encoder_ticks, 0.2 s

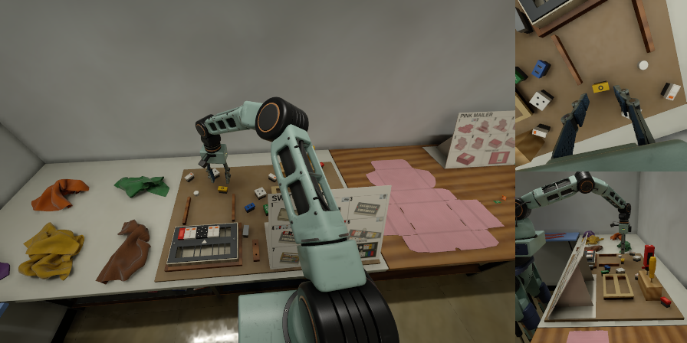R joints -4 65 39 67 -41 61 -124, 599 255 113, -1 -1 -100, 17 99 -1, 58. Torso joints 423. Base. Camera 0 129 780, 69 -5 -73, -8 -100 0
1999,2792,2488,2814,1584,2746,633,58,423,0,0,2048

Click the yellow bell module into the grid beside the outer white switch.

1995,2804,2484,2807,1575,2736,619,58,423,0,0,2048
